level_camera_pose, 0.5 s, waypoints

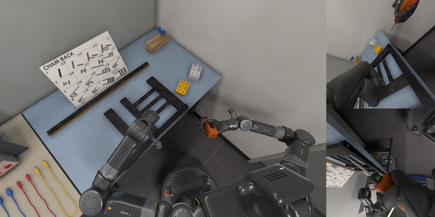R 264 780 289, -92 -37 14, -39 86 -34, 0, tips 16 40 119, 23 57 122, 5 45 121, -12 54 121, -27 62 109. L -17 779 281, -20 97 17, -64 0 -77, 0, tips 21 -44 80, 18 -47 124, 6 -43 75, -10 -40 66, -22 -39 60. Base. Camera 930, 6 90 43, 100 -7 0
R566695322408463514461586466000t500500500i500500500m500500500r500500500l500500500 L496695320480597517436500423000t500500500i500500500m500500500r500500500l500500500 B500500500

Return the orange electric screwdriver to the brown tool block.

R579684341417459539445574460000t503530484i497484494m500498499l498496500 Li500499501
